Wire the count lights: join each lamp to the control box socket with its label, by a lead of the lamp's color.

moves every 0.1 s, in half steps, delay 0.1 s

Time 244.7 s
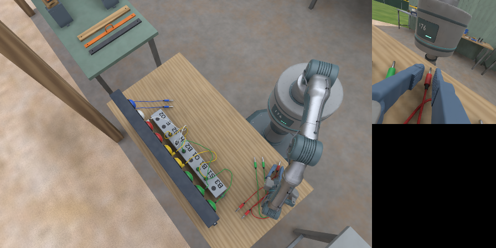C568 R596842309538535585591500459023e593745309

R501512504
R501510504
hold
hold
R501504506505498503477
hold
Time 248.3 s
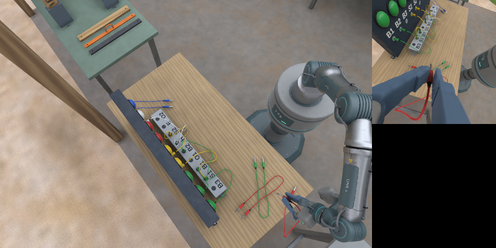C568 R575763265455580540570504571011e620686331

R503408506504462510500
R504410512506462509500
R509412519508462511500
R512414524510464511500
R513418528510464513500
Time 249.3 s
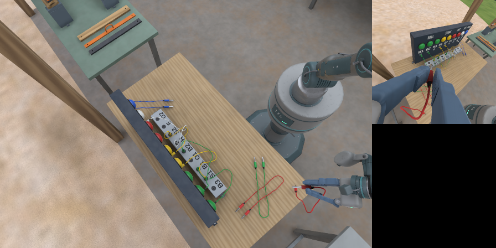C568 R580719273424564509510497599011e631664363

R510422523509470515500
R509426519507474515500
R509428517506476513500
R509428515504480513500
R504428512502482512500
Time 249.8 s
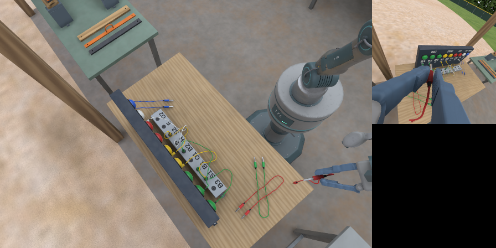C568 R582700278416554493486490598011e632659378

R504428510498484512500
R503428508495488509500
R503424506491490510500
R501420504489492506500
R501418504487494506500
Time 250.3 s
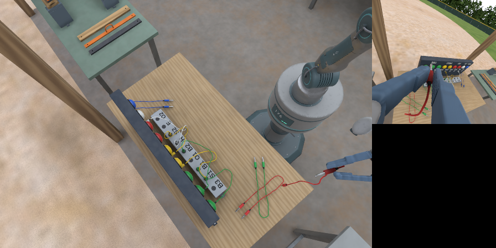C568 R583682279413546481475491596011e632657386

R501424504487496504500
R500436502486498502500
R500460502
hold
hold
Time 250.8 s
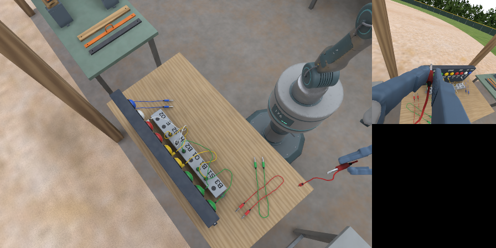C568 R583667279413543475472500596011e632657387

hold
hold
hold
R501498506
hold
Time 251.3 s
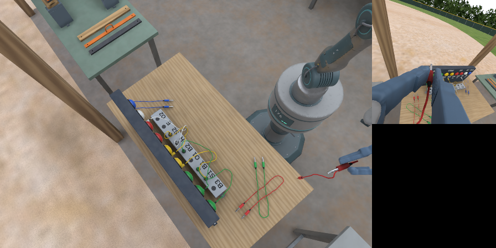C568 R583667279413542475473500596011e632657387

hold
hold
hold
hold
hold
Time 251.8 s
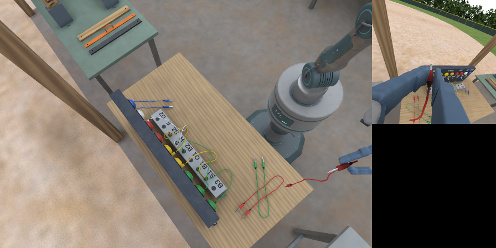C568 R583667279413542475473500596011e632657388

hold
hold
hold
hold
hold
